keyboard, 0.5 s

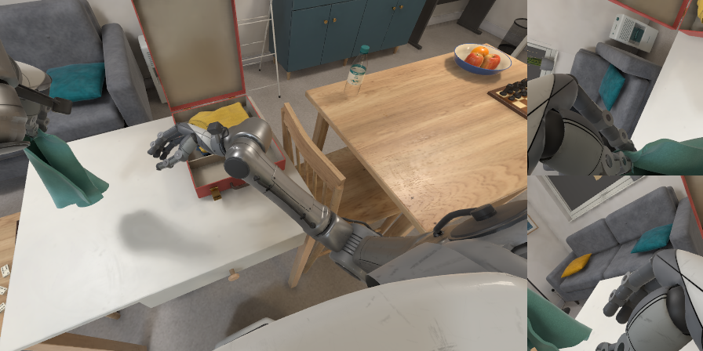R -245 459 392, -81 40 -43, -48 -1 88, 29, tips 15 28 134, 25 72 136, 7 74 135, -11 73 131. L -404 309 339, -49 87 -8, 15 0 -99, 0, tips 17 -40 135, 27 -55 136, 6 -58 135, -11 -51 131. Base. Head -24 53. Camera 683, 0 80 60, 100 0 0

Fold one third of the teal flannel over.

R> a35 f15 s22 k3 e8 j4 x4 thumb 0 -2 1 index 0 3 1 middle 0 -1 1
